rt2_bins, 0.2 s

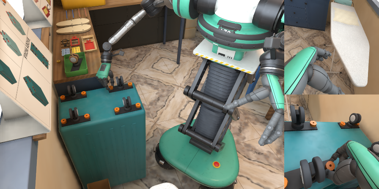R 288 -502 732, -5 25 -97, 98 18 0, 9, tips 15 29 124, 15 64 125, 6 44 65, -10 41 58, -22 41 53. L 483 211 1109, 59 -40 -70, -36 -91 21, 96, tips 15 12 123, 21 -106 124, 4 -106 125, -13 -107 122, -28 -104 102. Base. Camera 944 231 1568, -58 -45 -68, -60 80 -2

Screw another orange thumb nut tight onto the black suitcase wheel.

0 128 128 128 128 128 144 231 127 122 130 127 136 130 128 128 130 128 127 130 128 127 129 128 128 128 128 128 128 0 128 128 128 128 128 128 128 128 128 128 128 128 128 128 128 128 128 128
